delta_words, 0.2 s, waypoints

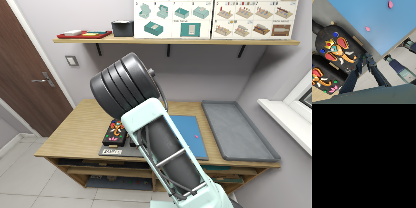R -41 616 444, 0 100 -1, 84 -1 -54, 14. Base. Camera 734, 0 64 77, 100 0 0

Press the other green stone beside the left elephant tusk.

R left 86 down 1 away 4 tipleft 1 close 5 B500500500
